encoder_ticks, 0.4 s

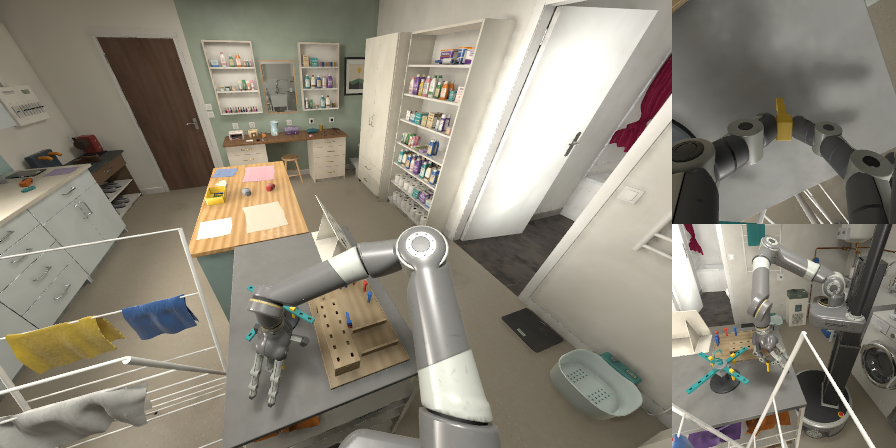R joints 1 64 73 115 -89 75 -88, 328 393 966, -7 1 -100, -99 14 7, 7, tips 0 -16 174, 30 107 171, 0 14 178, -30 106 171. Torso joints 853. Base. Camera 26 169 1738, 80 12 -58, 14 -99 0
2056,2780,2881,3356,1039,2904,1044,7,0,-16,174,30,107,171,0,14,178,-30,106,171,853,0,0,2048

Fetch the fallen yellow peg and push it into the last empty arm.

2005,2769,2883,3156,1087,3020,894,0,0,11,160,30,108,170,0,-30,150,-30,101,174,852,0,0,2048
